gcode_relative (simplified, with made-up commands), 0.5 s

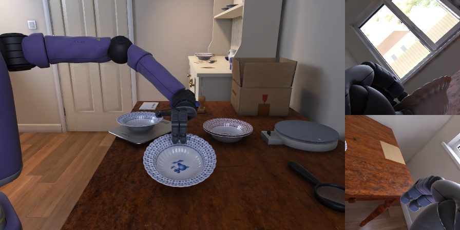R 407 73 291, 0 0 -100, 100 0 0, 83, tips 17 -11 104, 26 92 107, 7 92 107. L 616 454 89, 52 -53 -67, -48 47 -74, 0, tips 17 -37 102, 26 -50 106, 7 -50 106. Camera 1003 59 331, -69 66 -31, 69 72 0

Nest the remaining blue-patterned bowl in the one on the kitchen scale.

T2 G91 G1 X-0.7 Y0.1 Z33.9 A-3.5 B-3.4 C0.2 S0.0
T2 M100 (thumb) -1.0 1.2 1.2
T2 M100 (middle) 0.0 1.5 -1.4
